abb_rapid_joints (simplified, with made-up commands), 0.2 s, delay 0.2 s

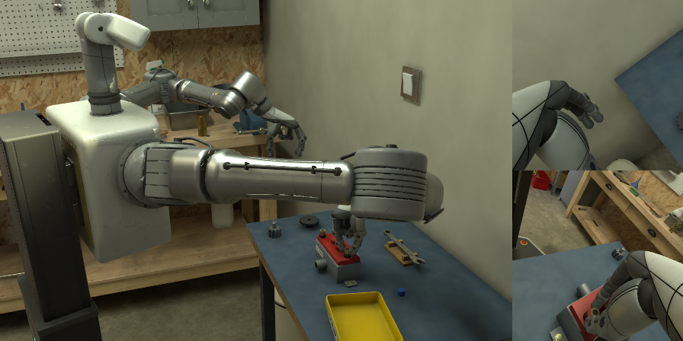R joints 74 83 -95 104 -44 55 89, 484 -279 85, 0 0 -100, -20 98 0, 2, tips 16 38 135, 17 65 136, 7 47 80, -11 44 72. L joints 73 61 -67 129 55 -74 70, 606 127 182, 0 0 -100, -95 31 0, 67, tips 12 -9 134, 26 -92 136, 6 -93 136, -11 -44 71. Torso joints 704. Base. Camera -232 -1016 692, 50 78 -37, 83 -55 -4
T_ROB_R: MoveAbsJ [73.6,83.0,-94.7,103.8,-43.7,54.7,89.3], v10, fine, tool0;
T_ROB_R: g_MoveTo 1.6;
T_ROB_R: Set_thumb [16.4,38.2,134.8];
T_ROB_R: Set_index [17.1,65.0,135.9];
T_ROB_R: Set_middle [6.8,46.9,80.1];
T_ROB_R: Set_ring [-11.0,43.7,71.6];
T_ROB_L: MoveAbsJ [72.7,61.4,-66.9,129.3,55.0,-74.1,69.6], v10, fine, tool0;
T_ROB_L: g_MoveTo 66.8;
T_ROB_L: Set_thumb [11.8,-9.3,134.0];
T_ROB_L: Set_index [26.1,-91.9,135.8];
T_ROB_L: Set_middle [6.5,-92.7,135.7];
T_ROB_L: Set_ring [-10.9,-43.7,71.1];
Set_torso [704.4];
Set_base [0.0,0.0,0.0];

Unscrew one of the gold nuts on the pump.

T_ROB_R: MoveAbsJ [76.1,73.6,-93.6,95.0,-47.5,76.9,65.8], v200, fine, tool0;
T_ROB_R: g_MoveTo 0.0;
T_ROB_R: Set_thumb [17.6,54.7,128.5];
T_ROB_R: Set_index [19.7,44.6,129.1];
T_ROB_R: Set_middle [6.8,46.9,76.1];
T_ROB_R: Set_ring [-11.0,43.7,67.5];
T_ROB_L: MoveAbsJ [72.7,61.4,-67.0,129.4,54.9,-74.2,69.6], v10, fine, tool0;
T_ROB_L: g_MoveTo 66.7;
T_ROB_L: Set_thumb [12.3,-9.0,134.0];
T_ROB_L: Set_index [26.1,-92.1,135.8];
T_ROB_L: Set_middle [6.5,-92.8,135.7];
T_ROB_L: Set_ring [-10.9,-43.9,70.8];
